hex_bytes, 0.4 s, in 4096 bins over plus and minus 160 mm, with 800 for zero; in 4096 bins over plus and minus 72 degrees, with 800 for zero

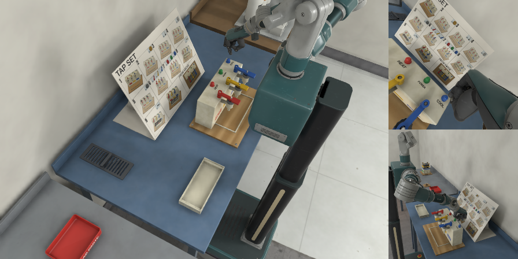R 236 1012 1192, 1 100 -1, -97 1 25, 0, tips 21 45 80, 17 48 124, 6 43 75, -10 40 67, -22 39 60. Base. Camera 2042, 5 80 59, 100 -7 0

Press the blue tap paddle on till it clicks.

8537C08098077FB5B7FFF800800800800800800800800800800800800800800800800800800
